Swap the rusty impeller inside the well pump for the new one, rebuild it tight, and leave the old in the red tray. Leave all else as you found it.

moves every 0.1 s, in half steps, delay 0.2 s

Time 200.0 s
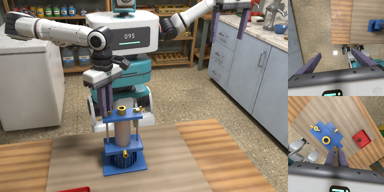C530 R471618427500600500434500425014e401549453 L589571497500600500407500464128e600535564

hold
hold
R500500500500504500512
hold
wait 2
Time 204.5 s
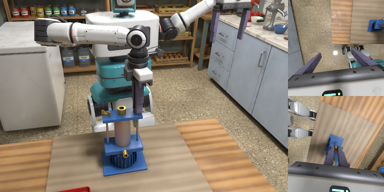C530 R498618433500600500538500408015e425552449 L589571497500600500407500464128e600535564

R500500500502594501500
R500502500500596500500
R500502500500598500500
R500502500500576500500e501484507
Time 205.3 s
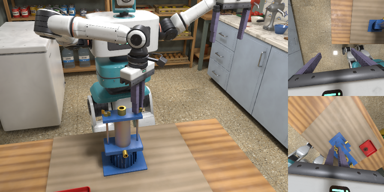C530 R498618433500600500440500420015e426546451 L589571497500600500407500464128e600535564

hold
hold
hold
R500496500
R500474500
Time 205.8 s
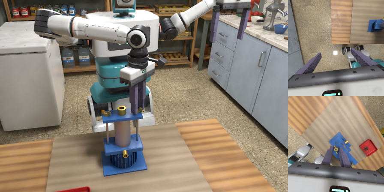C530 R498618433499600500438500421027e426546451 L589571497500600500407500464128e600535564

R498448504500500500540
R492434516500500500540
R482432531500500500540
R468446551500500500540
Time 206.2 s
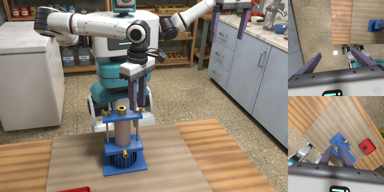C530 R498612433500600500438500422048e426544452 L589571497500600500407500464128e600535564

R459460567500500500540
R454468573e449472521
R455470571
R463476560
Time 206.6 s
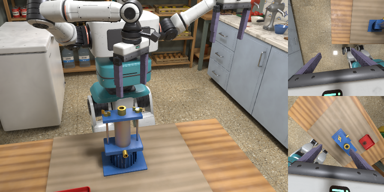C530 R492600444500600499438499422127e418538456 L589571497500600500407500464128e600535564

R473482545
R486490524
R495498509
hold
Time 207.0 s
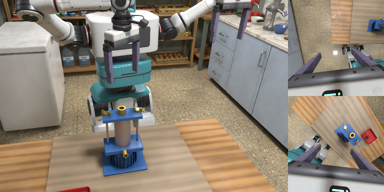C530 R484594457500600499438499422127e409534460 L589571497500600500407500464128e600535564

hold
hold
hold
hold
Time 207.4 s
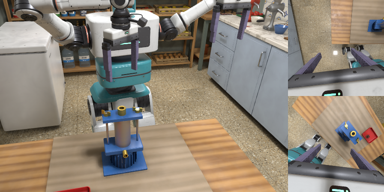C530 R484594458500600500438500422127e409533460 L589571497500600500407500464128e600535564

hold
hold
hold
hold
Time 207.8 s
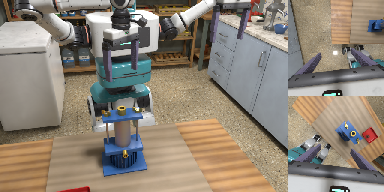C530 R484594458500600500438500422127e409533460 L589571497500600500407500464128e600535564

hold
hold
hold
hold
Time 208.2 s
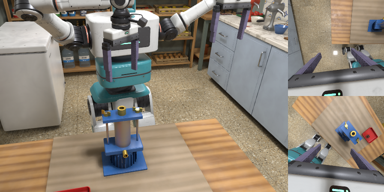C530 R484594458500600500438500422127e409533460 L589571497500600500407500464128e600535564

done
